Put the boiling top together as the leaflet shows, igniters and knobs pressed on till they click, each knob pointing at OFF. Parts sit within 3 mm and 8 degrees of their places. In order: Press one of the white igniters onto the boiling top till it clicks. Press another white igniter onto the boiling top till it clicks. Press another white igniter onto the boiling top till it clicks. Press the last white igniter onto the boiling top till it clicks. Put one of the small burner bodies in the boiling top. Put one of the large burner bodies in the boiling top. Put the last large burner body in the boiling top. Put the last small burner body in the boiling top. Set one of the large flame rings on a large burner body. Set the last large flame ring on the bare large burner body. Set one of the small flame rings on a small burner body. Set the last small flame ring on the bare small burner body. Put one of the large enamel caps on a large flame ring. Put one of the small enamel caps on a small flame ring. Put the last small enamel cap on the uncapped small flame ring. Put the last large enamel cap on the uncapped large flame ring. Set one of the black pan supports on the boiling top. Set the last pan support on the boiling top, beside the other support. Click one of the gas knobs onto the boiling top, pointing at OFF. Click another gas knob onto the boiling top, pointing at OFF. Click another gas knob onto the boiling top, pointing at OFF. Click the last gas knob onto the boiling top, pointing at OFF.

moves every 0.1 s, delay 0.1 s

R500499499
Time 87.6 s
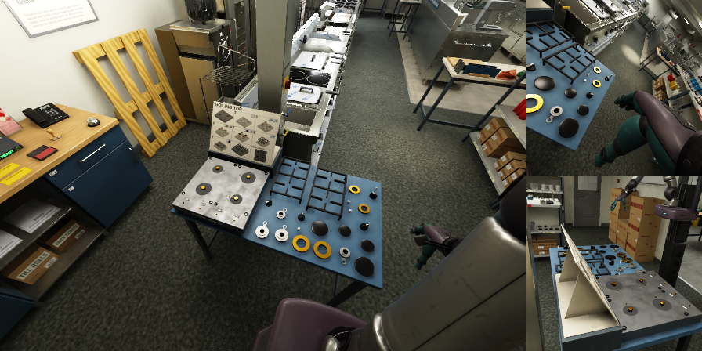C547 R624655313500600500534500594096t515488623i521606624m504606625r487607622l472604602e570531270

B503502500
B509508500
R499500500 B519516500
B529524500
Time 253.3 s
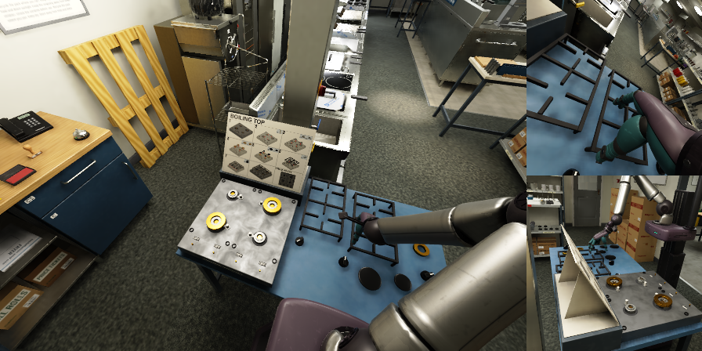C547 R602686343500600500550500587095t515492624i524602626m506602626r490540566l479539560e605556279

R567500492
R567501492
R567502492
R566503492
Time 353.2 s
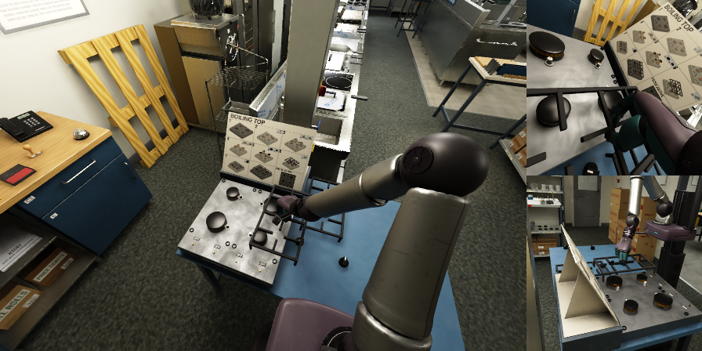C547 R517678356500600499457500590018t515528624i522563625m508560625r490543556l478542551e560550303

R460504513e457510513
R475508507e473512512
R489509503e487512511
R498505500e495508507
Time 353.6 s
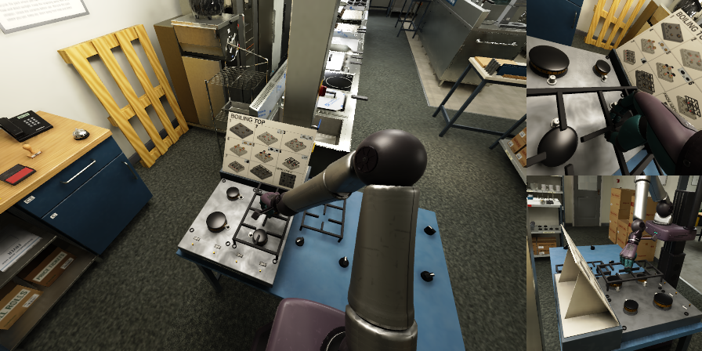C547 R504681360500600499457501590018t515528624i522563625m508560625r490543556l478542551e550553307

Re497503502
hold
hold
hold
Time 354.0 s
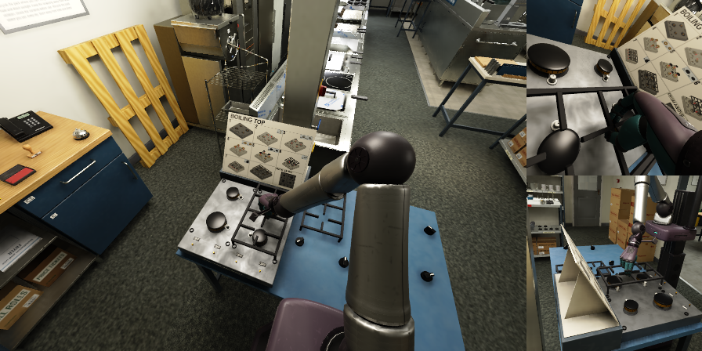C547 R504683361500600500457500590018t515528624i522563625m508560625r490543556l478542551e550554308

hold
hold
R502495498
R503495498
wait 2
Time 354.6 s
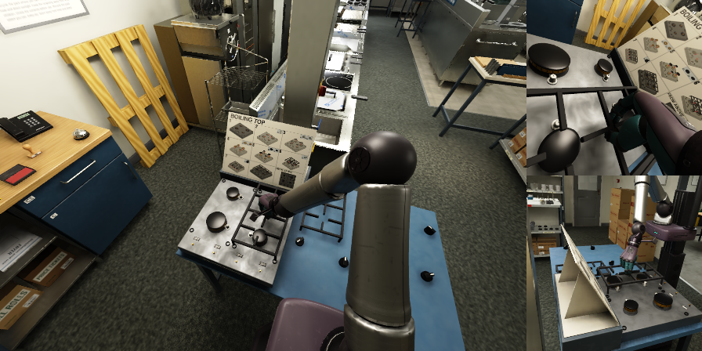C547 R504683361500600500457500590018t515528624i522563625m508560625r490543556l478542551e551554308

hold
R501497499
R501499499500501500500
R501502499
R501502499
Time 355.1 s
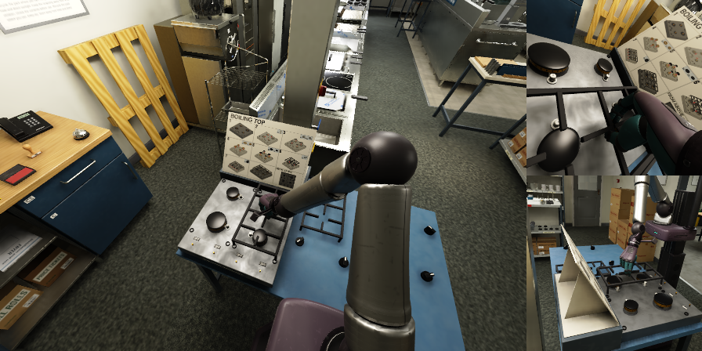C547 R504684361500600500458500591018t515528624i522563625m508560625r490543556l478542551e551555309

hold
hold
R501496498
Rt505532486i500485494m497483491
